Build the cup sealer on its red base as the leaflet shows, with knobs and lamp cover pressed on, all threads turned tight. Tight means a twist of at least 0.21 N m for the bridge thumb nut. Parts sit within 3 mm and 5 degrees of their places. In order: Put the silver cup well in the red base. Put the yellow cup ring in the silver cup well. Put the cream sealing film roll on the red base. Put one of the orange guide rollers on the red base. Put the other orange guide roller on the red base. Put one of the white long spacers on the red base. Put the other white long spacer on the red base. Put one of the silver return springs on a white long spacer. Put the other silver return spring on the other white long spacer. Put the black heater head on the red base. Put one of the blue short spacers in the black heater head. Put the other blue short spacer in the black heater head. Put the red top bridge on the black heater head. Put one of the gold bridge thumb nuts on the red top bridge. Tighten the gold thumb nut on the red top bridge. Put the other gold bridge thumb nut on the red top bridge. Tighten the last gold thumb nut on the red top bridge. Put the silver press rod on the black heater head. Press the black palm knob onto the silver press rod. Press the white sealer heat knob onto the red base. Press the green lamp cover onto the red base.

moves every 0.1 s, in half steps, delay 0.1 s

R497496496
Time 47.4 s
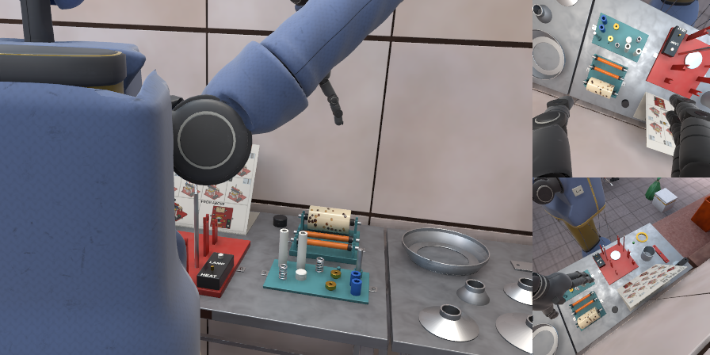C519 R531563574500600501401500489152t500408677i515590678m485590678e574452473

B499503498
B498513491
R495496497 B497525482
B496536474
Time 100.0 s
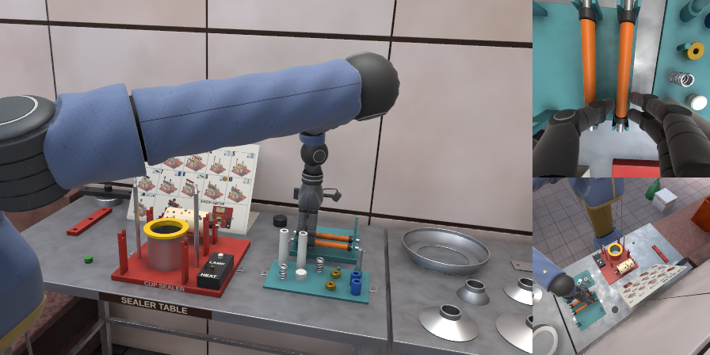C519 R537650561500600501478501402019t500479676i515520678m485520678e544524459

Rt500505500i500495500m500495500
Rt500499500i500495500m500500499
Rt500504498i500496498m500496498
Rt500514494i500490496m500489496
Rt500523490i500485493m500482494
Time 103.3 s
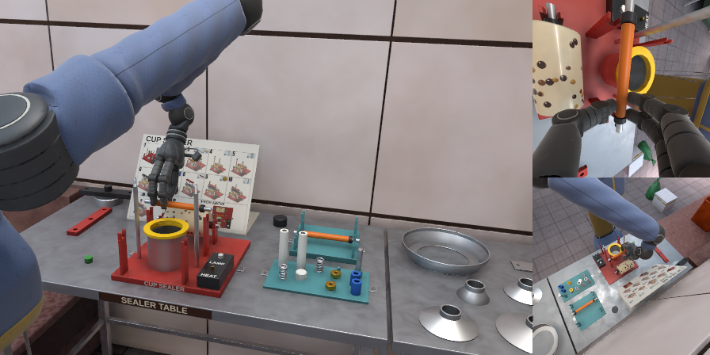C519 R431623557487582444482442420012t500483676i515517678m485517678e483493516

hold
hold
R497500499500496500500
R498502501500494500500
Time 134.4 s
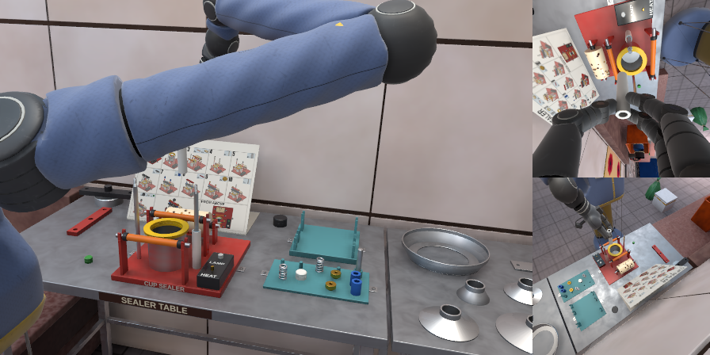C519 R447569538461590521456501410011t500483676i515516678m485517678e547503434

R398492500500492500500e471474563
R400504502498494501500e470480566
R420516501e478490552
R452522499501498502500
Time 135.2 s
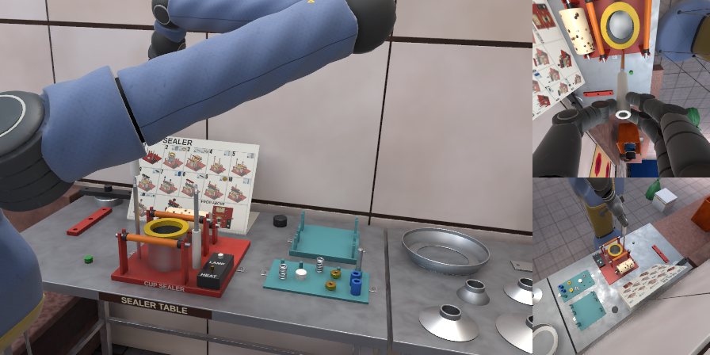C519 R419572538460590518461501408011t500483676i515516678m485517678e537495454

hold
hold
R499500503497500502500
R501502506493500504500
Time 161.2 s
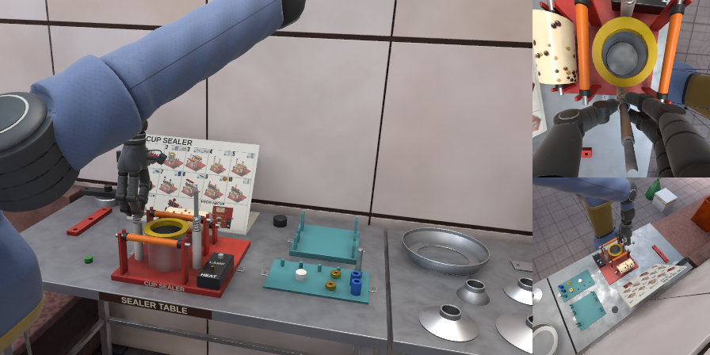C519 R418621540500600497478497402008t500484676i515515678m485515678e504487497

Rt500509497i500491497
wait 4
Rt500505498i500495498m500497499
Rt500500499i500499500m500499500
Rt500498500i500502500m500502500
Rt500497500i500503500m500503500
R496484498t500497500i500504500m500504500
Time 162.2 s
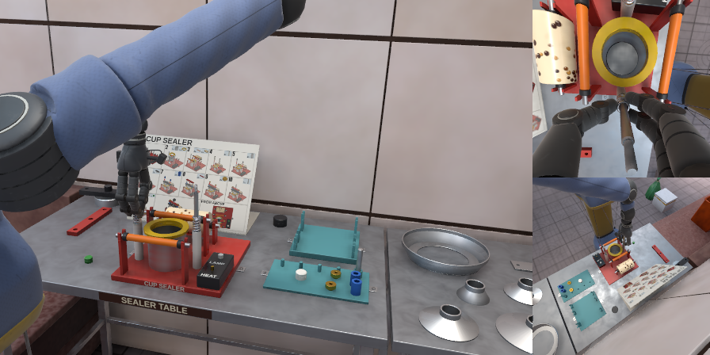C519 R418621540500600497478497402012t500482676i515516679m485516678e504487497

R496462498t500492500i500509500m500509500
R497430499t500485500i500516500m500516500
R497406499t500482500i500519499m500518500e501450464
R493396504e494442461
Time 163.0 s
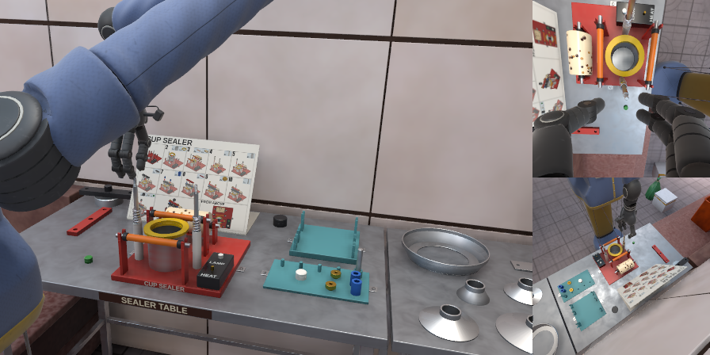C519 R416591543500600497478497402054t500461677i515538678m485537678e501470487

R456466580e439486543
R451498587502498499500
R451520587
R453534584
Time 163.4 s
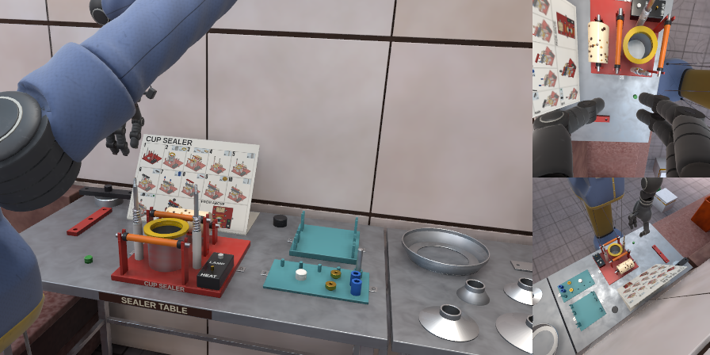C519 R407583560500600497480497402054t500461676i515538678m485537678e488466495

R457542582503498501500
R456546580e441534561
R456548580504498500500e436534559
R456550580e437540558
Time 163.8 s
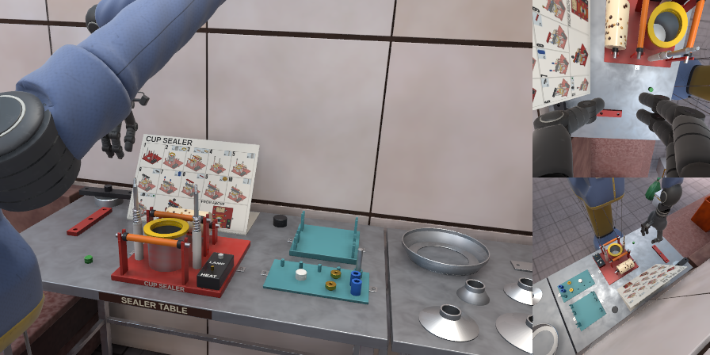C519 R398592579500600497480497402054t500461676i515538678m485537678e474472509

R456548580
R456550580504498500500
R456550580
R456548580
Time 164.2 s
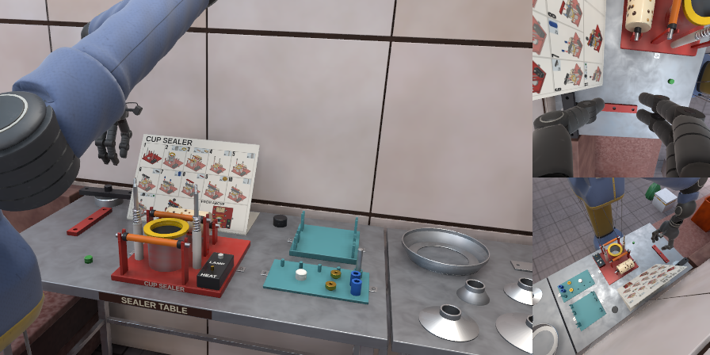C519 R388602597500600497482498402054t500461676i515538678m485537678e459481522

R457548579
R457548579504498500500
R457548582e414556540
R457550582504498500500e406560538
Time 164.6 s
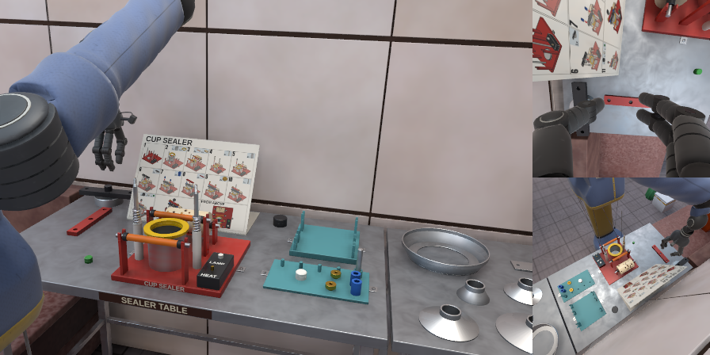C519 R378613615500600498483498402054t500461676i515538678m485537678e441492532

R456550580
R456550580504498500500e408590534
R459552578e401604531
R462552571
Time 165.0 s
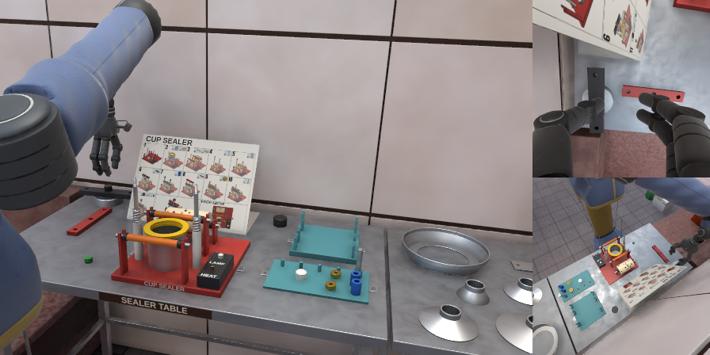C519 R369624633500600499484499401054t500461676i515538678m485537678e420506539

R466550566
R471542551
R480532532
R491518515
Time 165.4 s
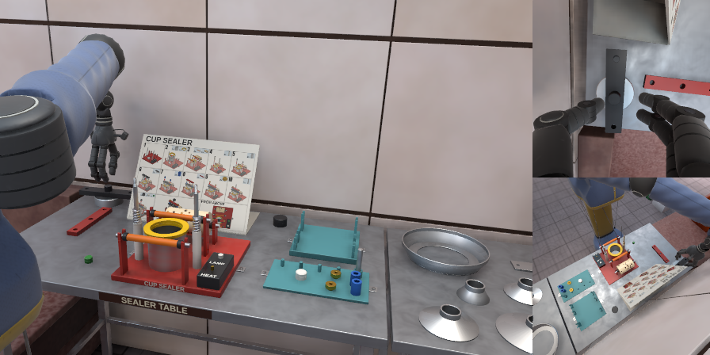C519 R361636649500600499484499401054t500461676i515538678m485537678e393530542

R498508504
hold
hold
hold
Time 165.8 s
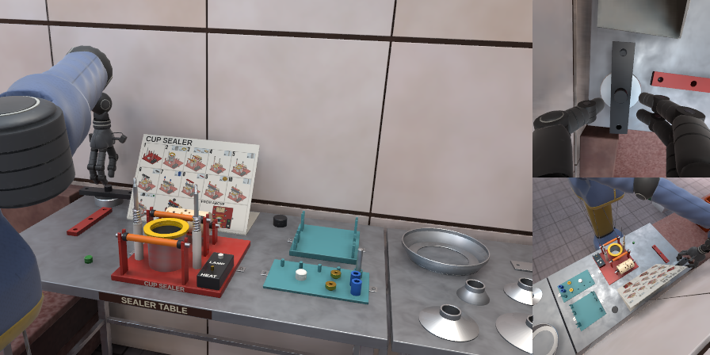C519 R360638650500600500484500401054t500461676i515538678m485537678e391532542

hold
R501498494
R505498492
hold
hold
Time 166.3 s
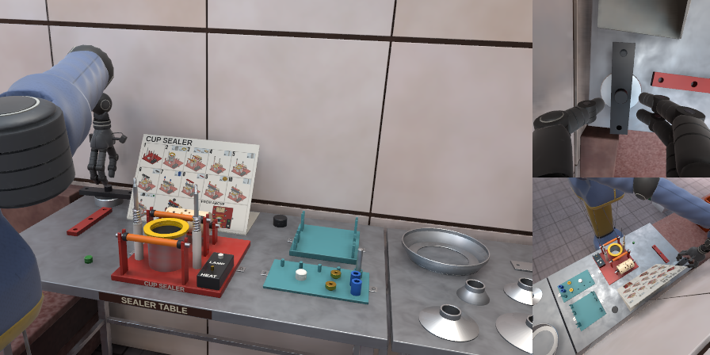C519 R360638650500600500484500401054t500461676i515538678m485537678e392531542

hold
R501516494
R504536495501498502500
R505548497
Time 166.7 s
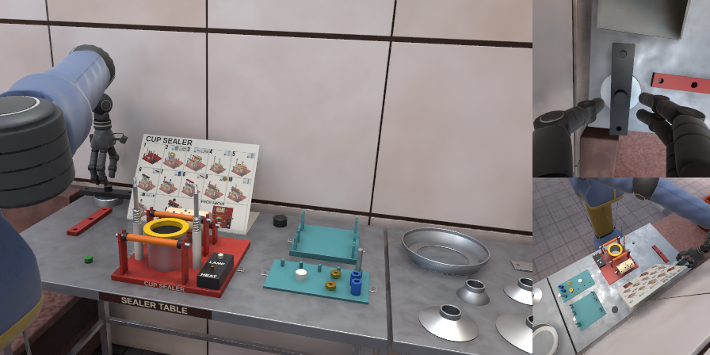C519 R360639650500600500484500401054t500461676i515538678m485537678e392532542

R503544498
R500534496
R500522496
R500510496
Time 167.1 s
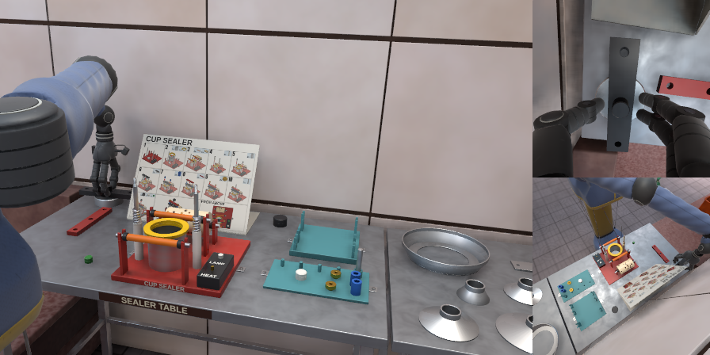C519 R361649650499600500485500401054t500461676i515538678m485537678e393538543

hold
hold
Rt500504500i500495500m500496500
Rt500505500m500495500
Ri500494500
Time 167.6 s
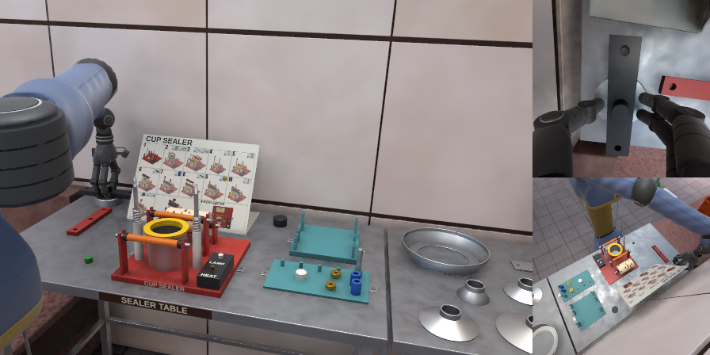C519 R361651650499600500485500401053t500461677i515537678m485537678e393539543

Rt500505500i500494500m500495500
Rt500505500i500494500m500495500
Rt500505500i500494500
Rt500501500i500499500m500500501
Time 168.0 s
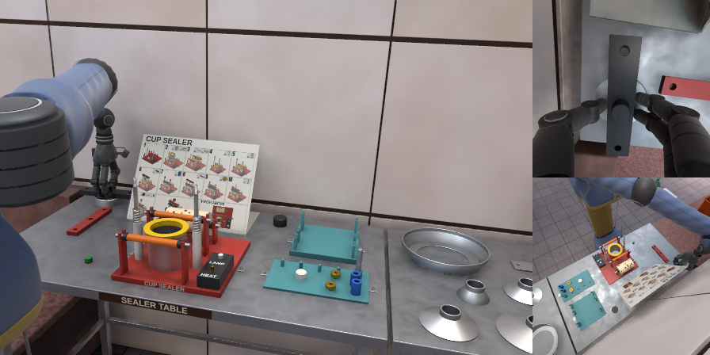C519 R361651650499600500485500401042t500467677i515531678m485531678e393539543

Rt500509497i500492497m500494498
Rt500518494i500486495m500487496
Rt500525491i500480494m500481494
R500494496i500481494
R500480496i500480494
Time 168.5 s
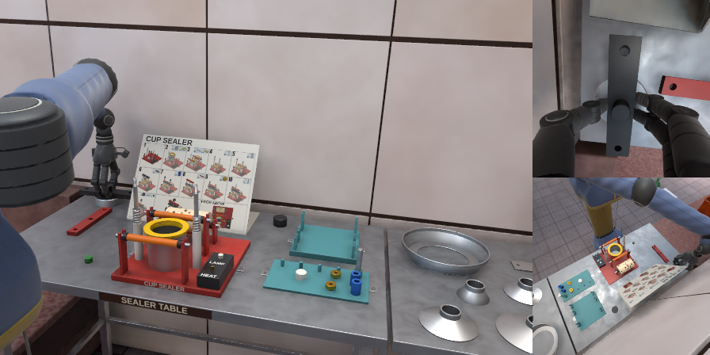C519 R361651650499600500485500401038t500469676i515529678m485529678e393540543

R500460496
R502424496
R501396494
R501378494500502500500
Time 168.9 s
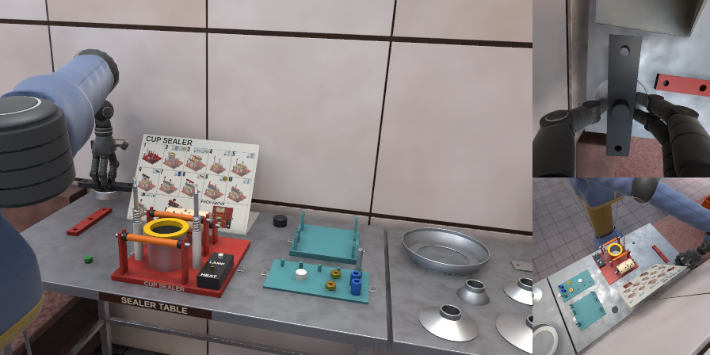C519 R361641650499600501485501401038t500469676i515529678m485529678e394534542

R501382494
R502386496
R501390494
R502388492500502500500
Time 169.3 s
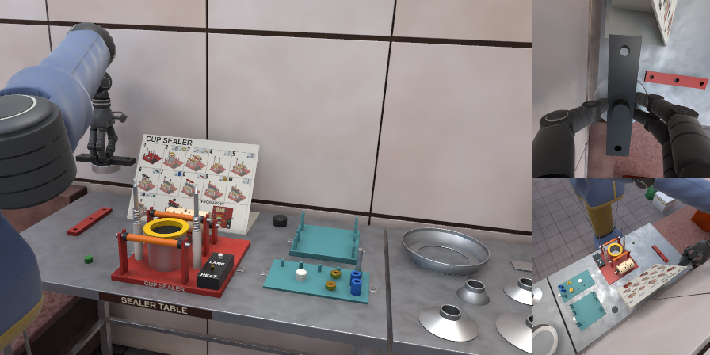C519 R361616650499600501485501401038t500469676i515529678m485529678e393519540

R504388488e480448484
R511390479e491440482
R519394469497502499500e511436479
R527402457e537426477
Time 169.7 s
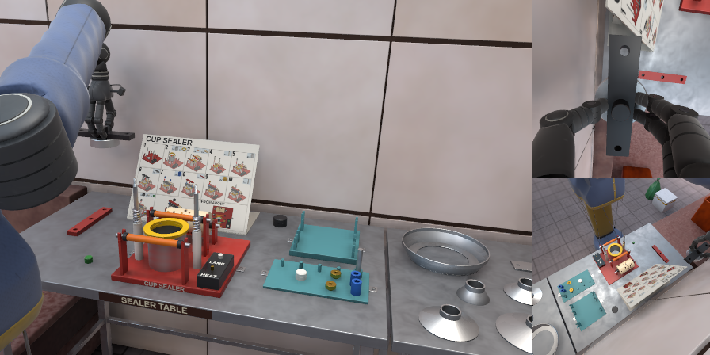C519 R362593648500600501484501401038t500469676i515529678m485529678e393503536

R536412444498502501500e563420477
R548430430e593424475
R554448421e608432470
R557464414498502501500e614442466
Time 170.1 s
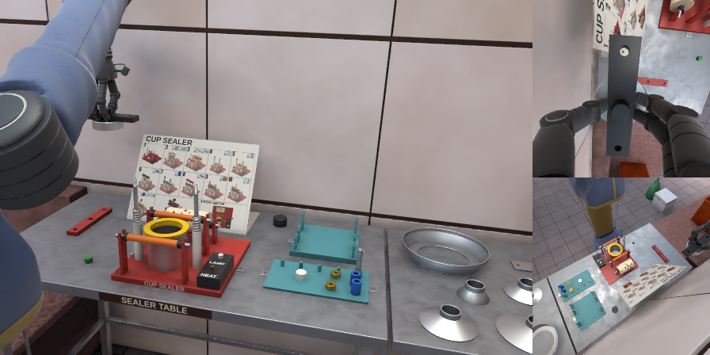C519 R370576635499600501482501402038t500469676i515529678m485529678e410483530

R557476410e614454466
R556490408e611468466
R557500410497500499500
R559504409497502499500
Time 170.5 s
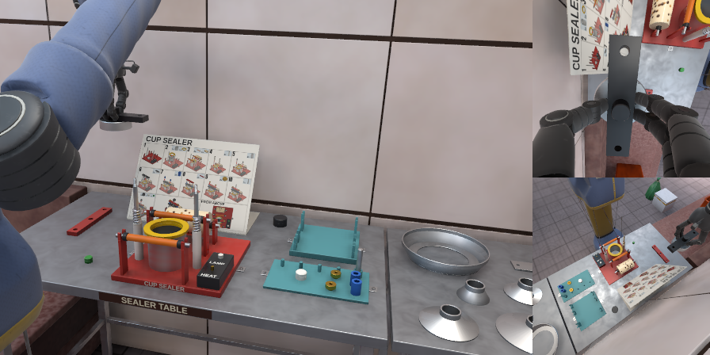C519 R383573616499600502482501402038t500469676i515529678m485529678e438470521

R557504410
R557502410
R557502410
R555504411497502499500e583496455
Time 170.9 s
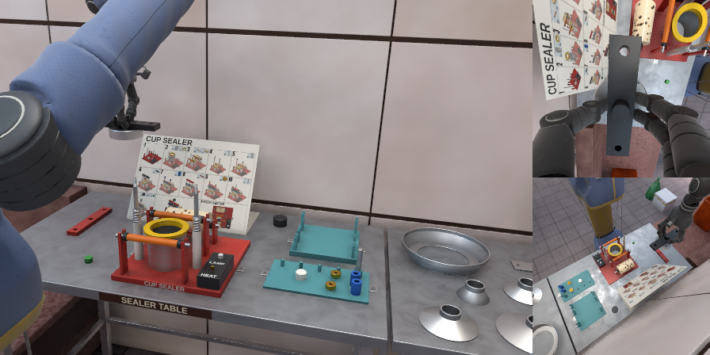C519 R397575597499600502481502402038t500469676i515529678m485529678e462467511

R555504411e579496453
R555502411e580500450
R555504411e580502447
R555504411e576504445
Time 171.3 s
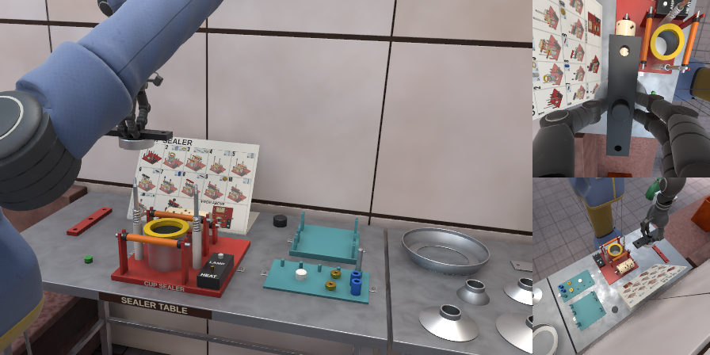C519 R410577577500600502480501402038t500469676i515529678m485529678e482465499

R555502411497502499500e574506442
R555504411e572510438
R555508411e571512436
R556510413e570514435
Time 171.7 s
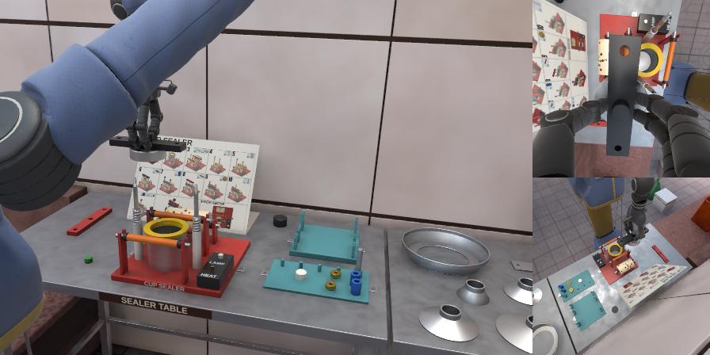C519 R425580555500600501479501402038t500469676i515529678m485529678e503467482

R554514414498502501500e568520436
R552526418e566528440
R546536424e557532448
R530534450
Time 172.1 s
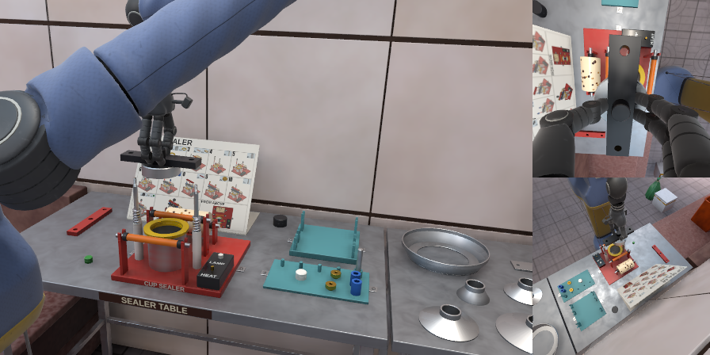C519 R436585539499600501478501402038t500469676i515529678m485529678e515470471

R511526476
R500512493
hold
hold
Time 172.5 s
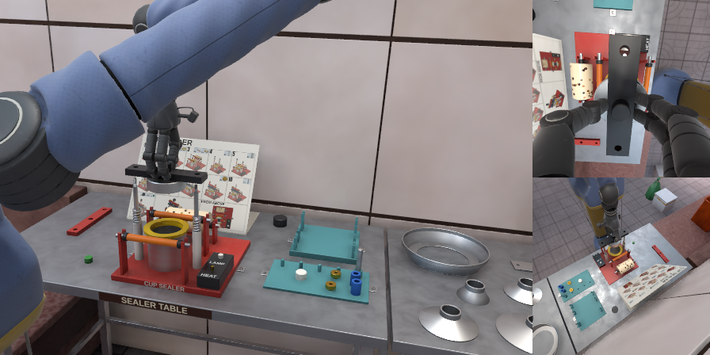C519 R439591535499600501478501402038t500469676i515529678m485529678e520475467

hold
hold
hold
R496494500
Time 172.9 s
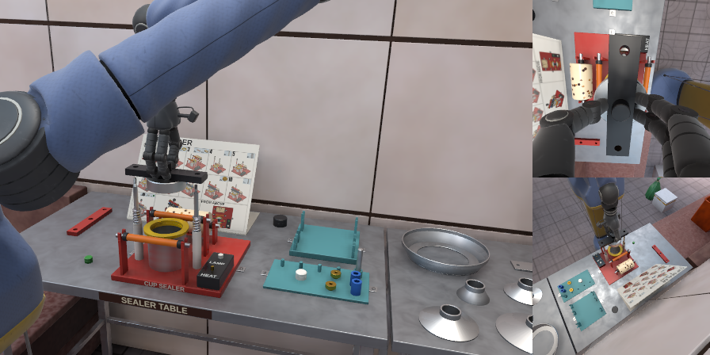C519 R439591535499600501478500402038t500469676i515529678m485529678e520475467

R494492502
hold
hold
hold
R495494496
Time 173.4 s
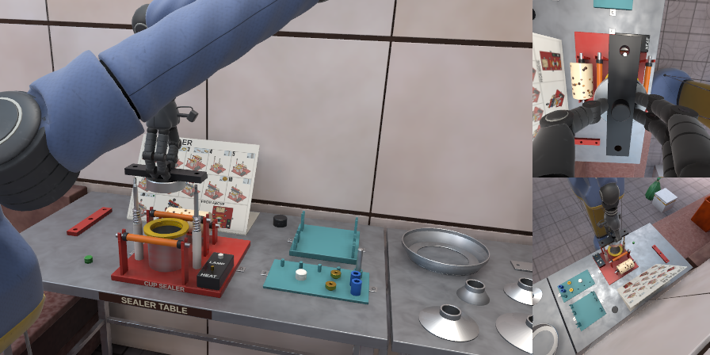C519 R439591535499600501478500402038t500469676i515529678m485529678e520475467

R492498495
R493508497
R496520498499500498500
R498524497
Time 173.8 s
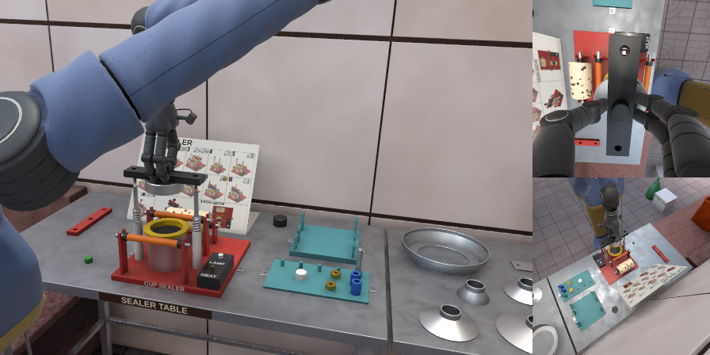C519 R438593535499600500478500402038t500469676i515529678m485529678e520476468

R497524499e505516508
R497518499e504514507
R498516497e506514506
R498524497e505520508
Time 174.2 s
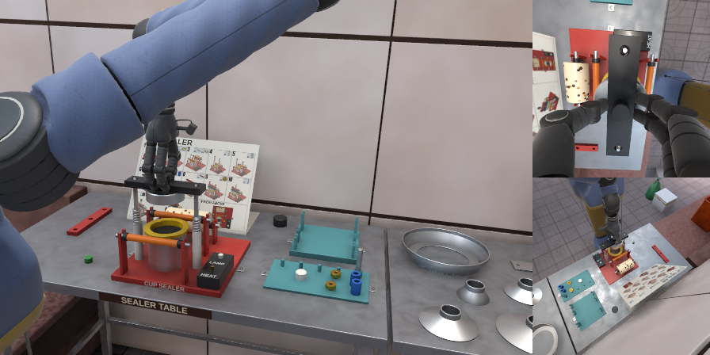C519 R438600535500600500478500402038t500469676i515529678m485529678e520479471

R496538498e507526515
R497550499e507532519
R499556498e508536521
R499542498e507530515
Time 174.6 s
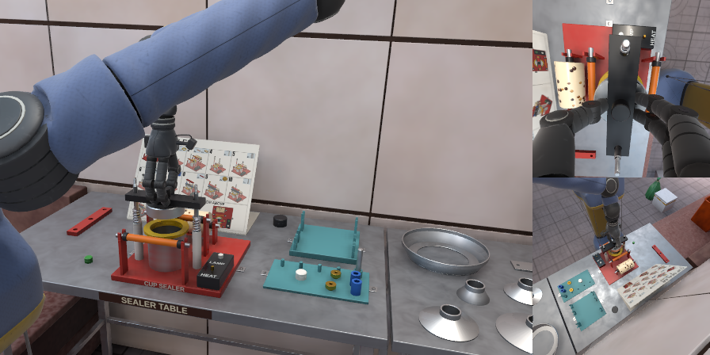C519 R438613535500600500478500402038t500469676i515529678m485529678e520485477

R497520499e506518506
R496504498e504510500
Re505504497
hold
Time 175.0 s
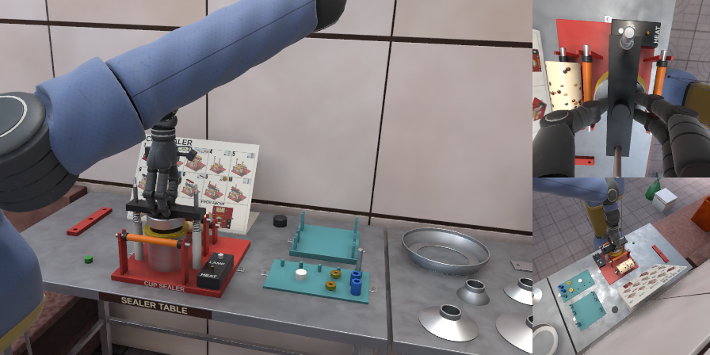C519 R438616535500600500478500402038t500469676i515529678m485529678e520487478

hold
R499498498t500518494i500485496m500486496
Rt500506499i500495499m500495499
Rt500499500i500501500m500501500
R497496499t500498500i500502500m500502500
R497482499t500497500i500503500m500503500
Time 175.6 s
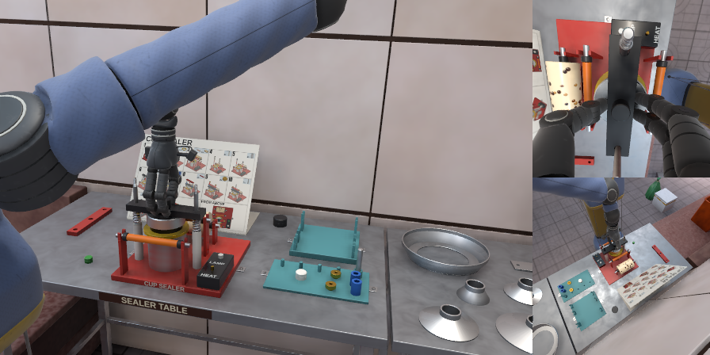C519 R438616535500600500478500402041t500467677i515530678m485530678e521487478

R499462498t500496500i500504500m500504500
R501432497t500495500i500507500m500506500e503468467
R507410496i500505500e505458455
R533414493e519470441
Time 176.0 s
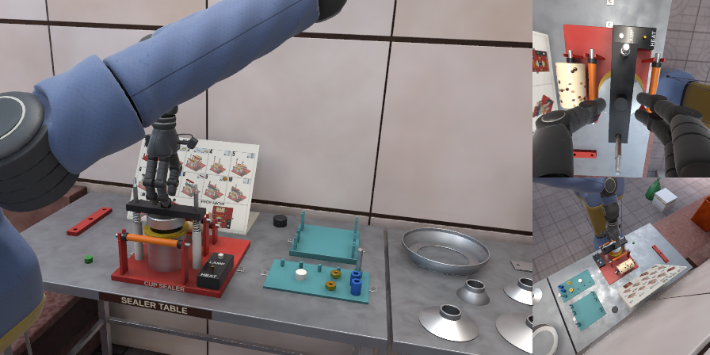C519 R440603534500600501478501402052t500462676i515537678m485536678e521480471

R565438490e537490427
R589468487e547512425
R597492486e550526429
R600508487500504500500e547534432
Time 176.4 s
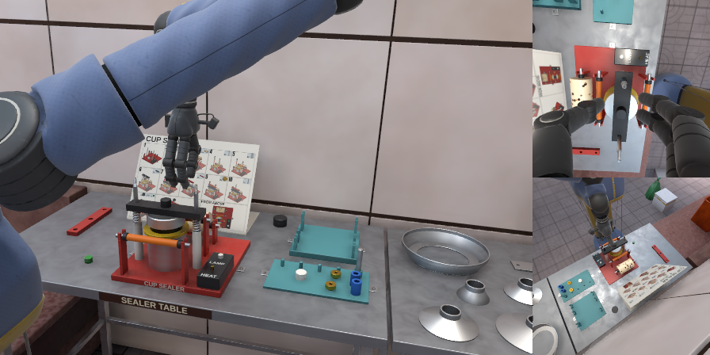C519 R455594532499600501478500402054t500461676i515537678m485537678e528480459

R597516486499510498500
R593520486501520497500
R591524488501530497500e537542446
R590526486501534497500
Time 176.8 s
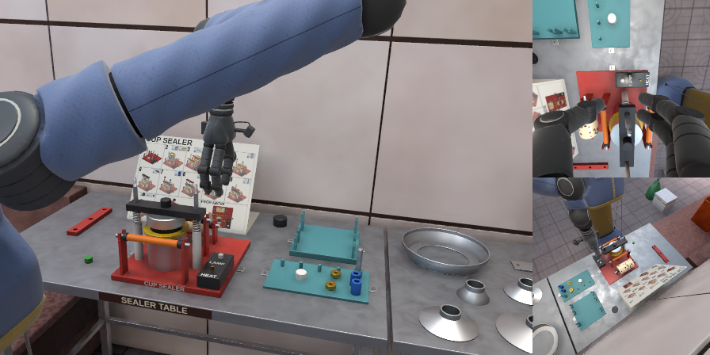C519 R477599530499600501467500405054t500461676i515537678m485537678e538488445

R588524485501536497500
R586526486498538497500
R587526488498538497500e524538459
R587524488501536497500e520536457
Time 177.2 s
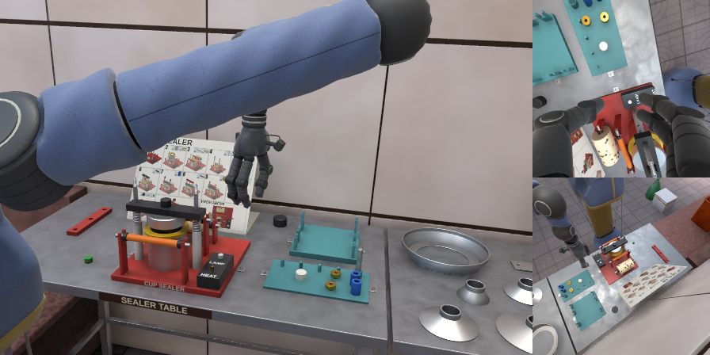C519 R497605527499600500443499418054t500461676i515538678m485537678e545498434

R587522488501536497500e521540458
R586524486501536497500e519540462
R587524488501536497500e515534464
R589524487501536497500e513534468
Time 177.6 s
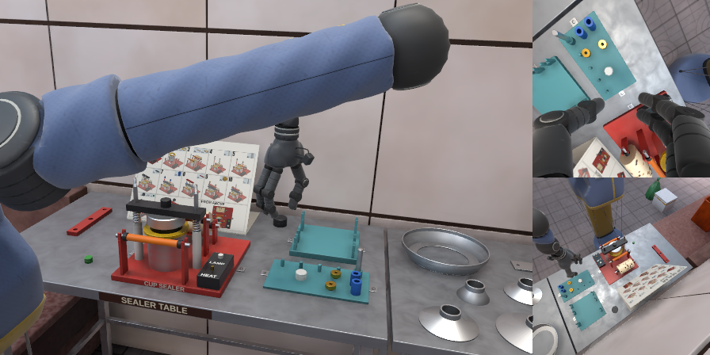C519 R517611525499600501422499437054t500461676i515538678m485538678e549505424

R587524488501536497500e512534474
R586526486499536498500e511534479
R584528487499536498500e509530480
R582532488501536497500e508530486
